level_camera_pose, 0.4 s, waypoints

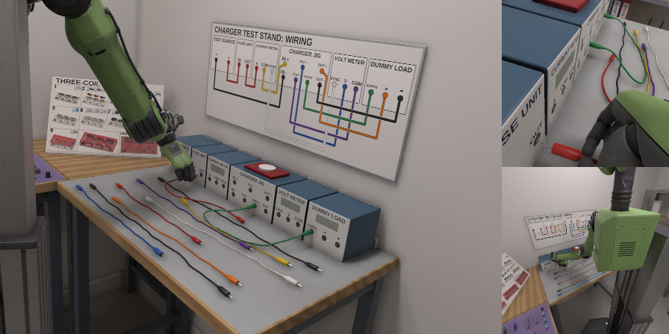R -156 505 1352, 18 93 31, 62 14 -77, 0, tips 18 37 106, 19 53 108, 6 45 65, -10 42 58. Base. Camera 536, 3 31 95, 99 -11 0
R461626588518593531562514423000t500500500i500500500m500500500r500500500 B500500500

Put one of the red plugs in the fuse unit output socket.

R461626588518593532562514423000t500504498i500497498
